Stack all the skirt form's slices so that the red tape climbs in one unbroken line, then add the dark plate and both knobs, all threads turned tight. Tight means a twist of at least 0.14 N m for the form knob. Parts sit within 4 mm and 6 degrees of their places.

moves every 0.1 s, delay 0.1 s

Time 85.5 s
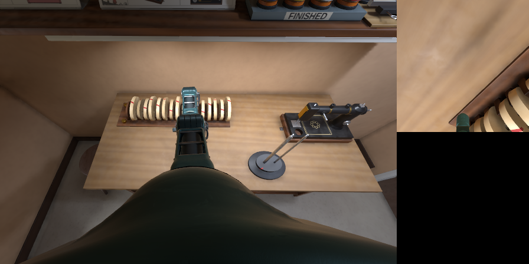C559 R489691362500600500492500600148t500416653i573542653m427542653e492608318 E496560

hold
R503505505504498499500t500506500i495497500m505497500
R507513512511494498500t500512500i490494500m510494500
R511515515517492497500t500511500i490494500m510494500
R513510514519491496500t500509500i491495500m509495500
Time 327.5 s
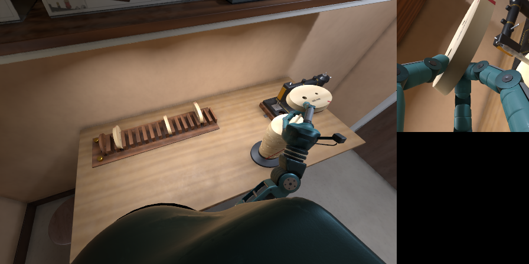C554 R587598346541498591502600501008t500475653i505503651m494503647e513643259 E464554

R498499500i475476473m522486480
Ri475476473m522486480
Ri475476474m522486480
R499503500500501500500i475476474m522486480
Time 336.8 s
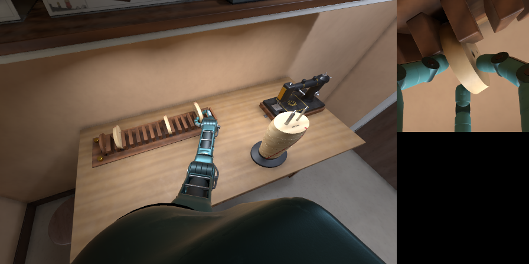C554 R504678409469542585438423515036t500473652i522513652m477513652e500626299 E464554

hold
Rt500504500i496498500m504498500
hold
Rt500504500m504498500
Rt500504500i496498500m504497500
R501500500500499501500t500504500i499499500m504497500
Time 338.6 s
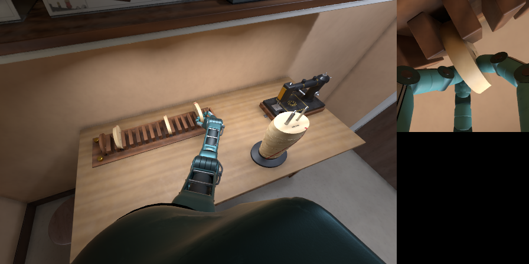C554 R505679410462541583442420513009t500494645i521512652m494504649e504623302 E464554

R501499499
R503494494501499501500
R505488486503499501500
R508480478505500502500
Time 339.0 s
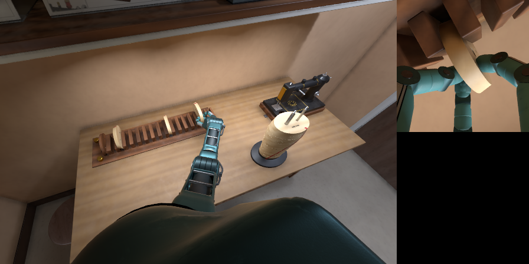C554 R505678409461541582442420513009t500494645i522512652m494504649e504624301 E464554

R510473472507501503500
R515467469509505507500
R520463470511509511500
R526463476511514516500
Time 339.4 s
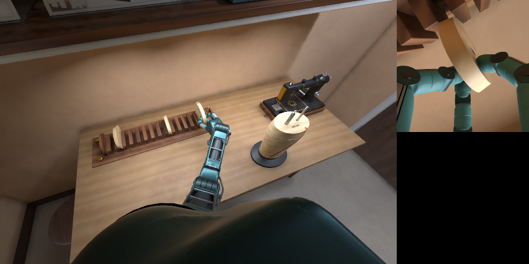C554 R510667398462532587446416507009t500494645i522512652m494504649e504635286 E464554

R529465482511518520500
R530466484510519523500
R531466483510519523500
R532465483510519523500
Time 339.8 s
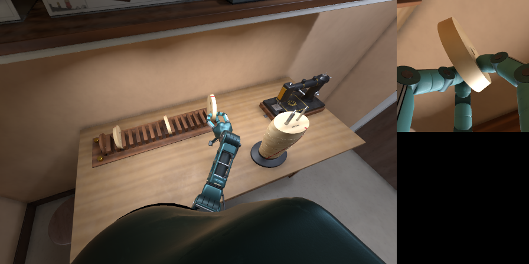C554 R522652389479510597473404504009t500494645i522512652m494504649e504641274 E464554

R533465483510519523500
R533464483511519523500
R533464482511518523500
R534464482511518523500
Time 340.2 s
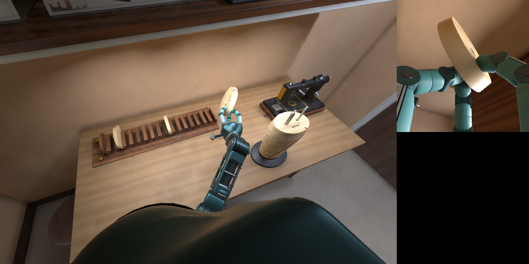C554 R537636382506494600506400493009t500494645i522513652m494504649e505643268 E464554

R534464481511517523500
R534464480512517524500
R534464479512517524500
R535463478513516523500
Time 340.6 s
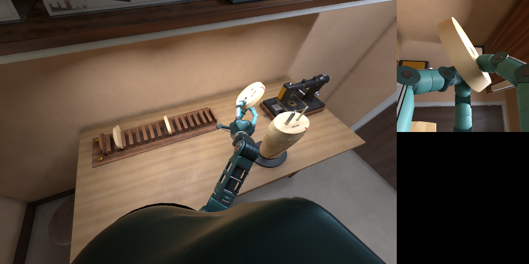C554 R552621374535486592535411473009t500494645i522513652m494504649e506643266 E464554

R536463477513516523500
R536463477513516523500
R534466477513515522500
R528471480512512519500
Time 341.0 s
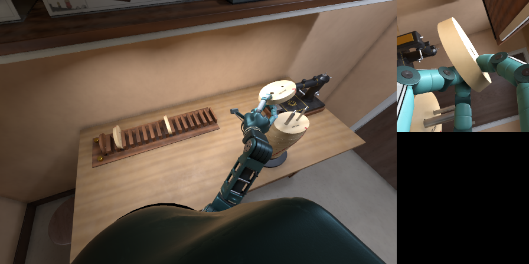C554 R568605364561487578553433448009t500494645i522513652m494504649e511641268 E464554

R520479485509509514500
R510489492505505507500
R503496497502502502500
hold
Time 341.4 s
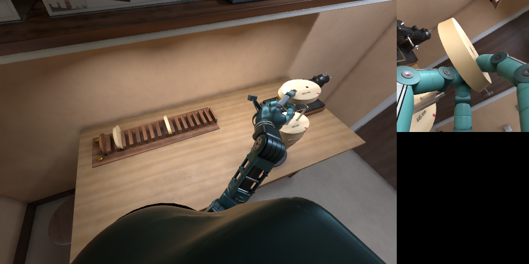C554 R578596357573492568557453433009t500494645i522513652m494504649e515639271 E464554

hold
R505507496
R510514491501501499500
R513517488
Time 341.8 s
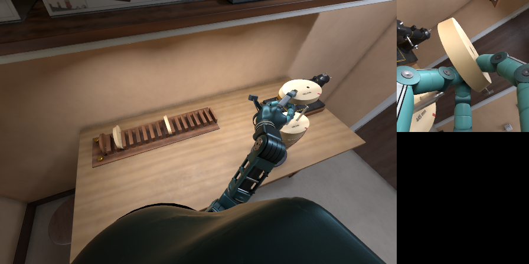C554 R578597356573492568557453433009t500494645i522513652m494504649e515640270 E464554

R513516487501501499500
R510516490
R506516493500501499500
R503514497
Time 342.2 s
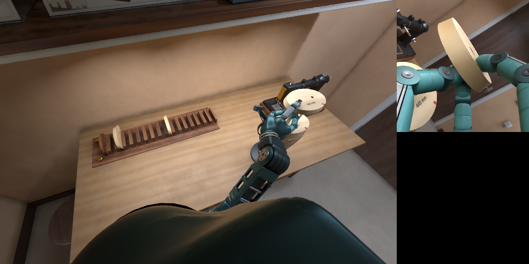C554 R584604352574490567556454431009t500494645i522513652m494504649e513642265 E464554

R501511499
R500509500
R500509500
R499511500
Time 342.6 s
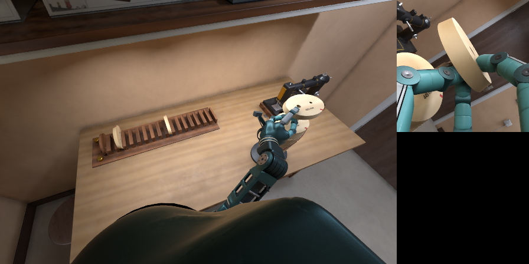C554 R585609351574490566555453431009t500494645i522513652m494504649e511643262 E464554

R499513500
R499515500
R500515500
R500510500
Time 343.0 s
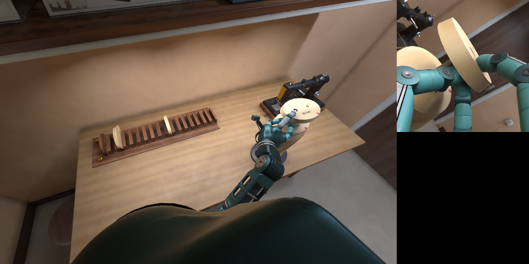C554 R584615351574490566555453431009t500494645i522513652m494504649e509644260 E464554

hold
hold
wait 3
R500498500
hold
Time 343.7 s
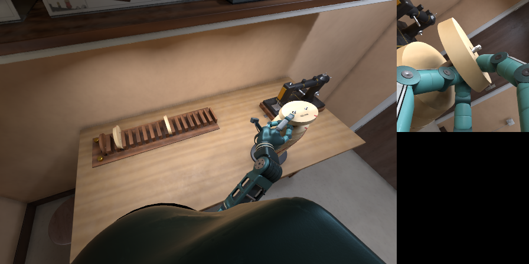C554 R584618351574490566555453431009t500494645i522513652m494504649e508644260 E464554

hold
hold
R499503499499500502500t500510494i464479475m525486478
R499507499498500503500t500498500i477487487m510494491
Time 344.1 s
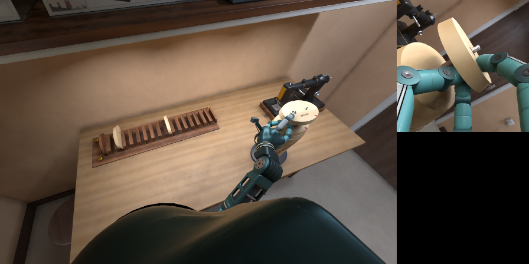C554 R584617351574491566555453431009t500494645i522513652m494504649e509644260 E464554

R500508499496500504500t500485506i494497498m491505501
R500507499495500505500t500480507i501501500m484509503
R500504499494500506500t500479507m482511504
R500505499493500507500t500485504m484509503
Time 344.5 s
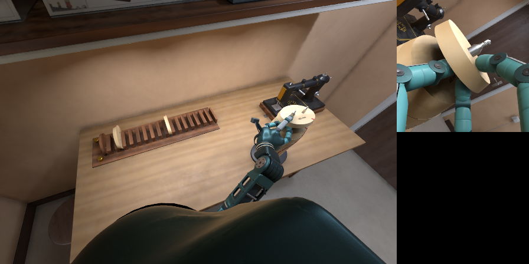C554 R584621350575500567559453434026t500479651i521512652m484509651e509644260 E464554

R500503500492500508500t500495501m494504501
R499502500491500509500t500501500m500500501
R499501500490500510500t500506498i496498498m505497498
R500500499489500510500t500510497i490494496m511494496
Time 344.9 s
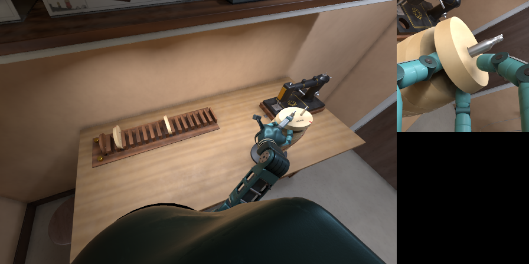C554 R584622350574517566564453440039t500471653i523513652m475514653e513642264 E464554

R500498499489499511500t500507498i492496497m508495497
R499498499489500512500t500499501i503502502m498501502
R496498496490500510500i506503502
R492498493491500509500t500497501i506503502m494503502
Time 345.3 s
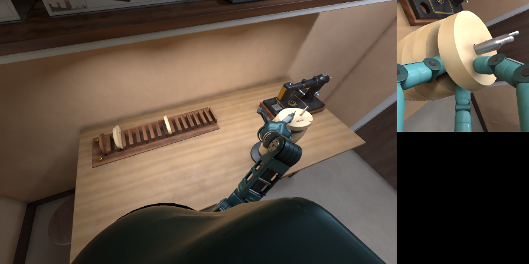C554 R584623350569538561572454448031t500475652i520512652m480511652e520638271 E464554

R490498491493500508500i503502501m497501501
R490500492494500508500t500500499i501500500m499500500
R494506496496500505500t500501500
R499510500i499499500
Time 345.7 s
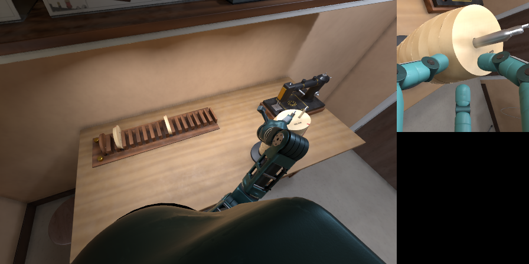C554 R580623346564552557577458452038t500473652i524514653m476514653e524635274 E464554

R501512502
R502509502
R501505501
hold
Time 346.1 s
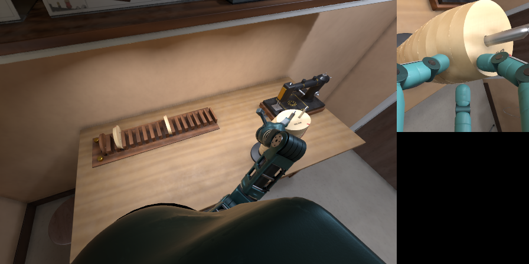C554 R580627347563553557577458453036t500474653i523513653m477513653e523636273 E464554

hold
R491493494500499499500
R479488489499498497500
R466495496497492490500
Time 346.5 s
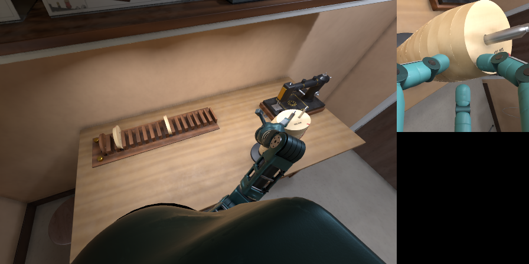C554 R577626345564552557577457453036t500474653i523513653m477513653e522636273 E464554

R458505507495486482500
R452510513494482476500
R449511514493481474500
R448511512493480473500
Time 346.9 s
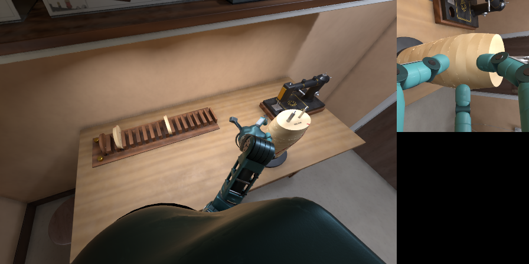C554 R560627348563539567570434473036t500474653i523513653m477513653e511641269 E464554

R449510510493480473500
R450510508493480474500
R451510508493480474500
R453511509493479473500
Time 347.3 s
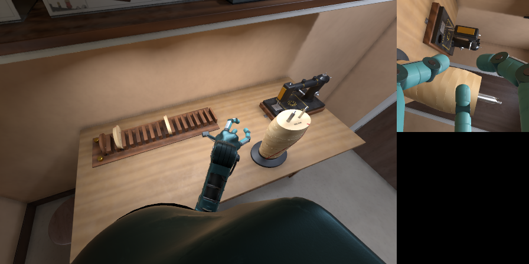C554 R538631353554523581542409498036t500474653i523513653m477513653e498645261 E464554

R454512510493479473500
R454513510493480474500
R454513510494480474500
R454513509494479474500
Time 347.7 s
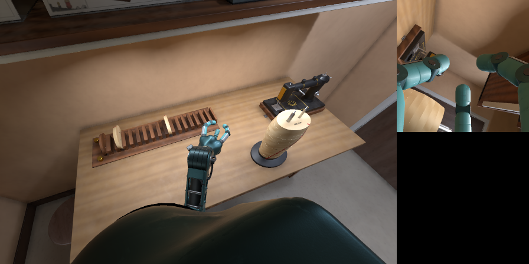C554 R517636357535514593502401514036t500474653i523513653m477513653e492647252 E464554

R454514508494479474500
R454513507495479473500
R453513507495479473500
R453512506495480474500
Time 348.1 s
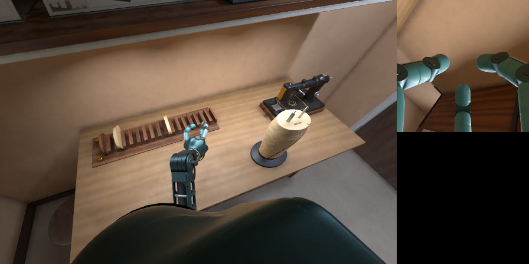C554 R497641361510513599459410516036t500474653i523513653m477513653e491647248 E464554

R454512505496480474500
R454512504496479473500
R454511503496479473500
R453510503497480473500
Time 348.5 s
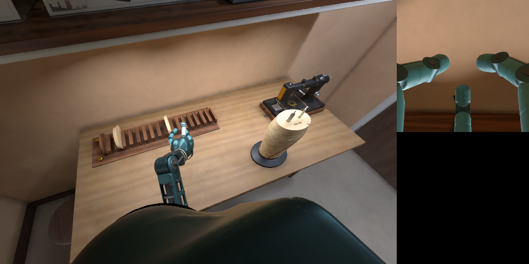C554 R476647363486520597424435503036t500474653i523513653m477513653e490647248 E464554

R453511502497481473500
R453511502497481472500
R453511503497480472500
R452512503498480472500
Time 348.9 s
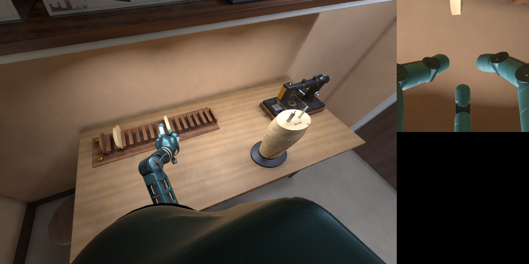C554 R455652363470533589407470480036t500474653i523513653m477513653e487647252 E464554

R451512502498481472500
R450512501498481472500
R450512501499481473500
R450513501499481473500
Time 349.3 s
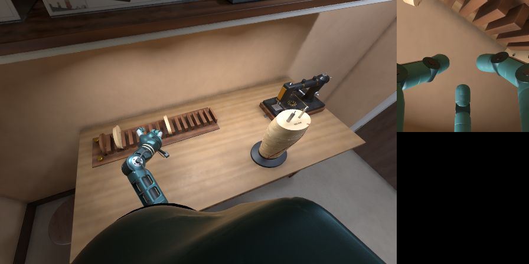C554 R434657364464550579411508454036t500474653i523513653m477513653e480645259 E464554

R450513500499481472500
R451513498499481472500
R451513497498481472500
R452511496499481472500
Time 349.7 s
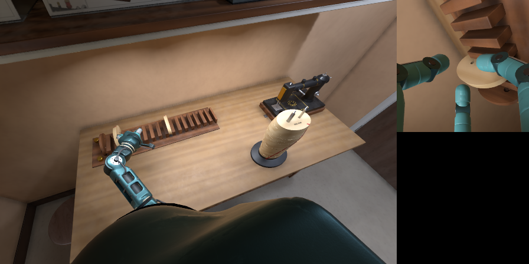C554 R413664363468566568438540433036t500474653i523513653m477513653e469642265 E464554

R455509495499481474500
R465507495500485479500
R475504495500489485500
R487501497500494492500
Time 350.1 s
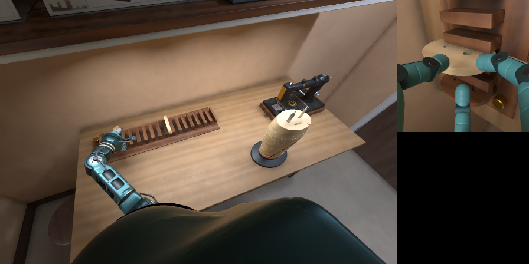C554 R396668361478576561473555421036t500474653i523513653m477513653e457635271 E464554

hold
hold
R501500500500500500500
hold
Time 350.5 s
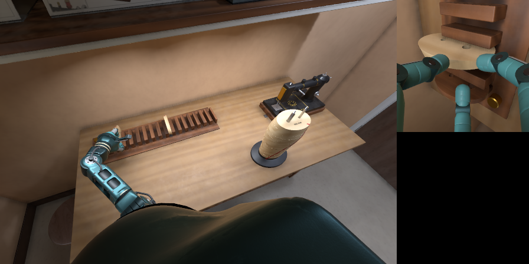C554 R394668360479577560478556420036t500474653i523513653m477513653e454634271 E464554

R499502501
R497508506
R496514511500499500500
R496515512
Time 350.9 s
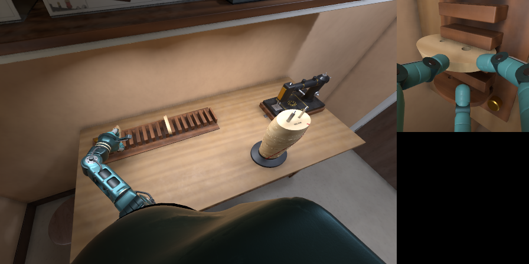C554 R393670362479577560478557420036t500474653i523513653m477513653e454633272 E464554

R497512510
R497510509
R497509507
R499505504
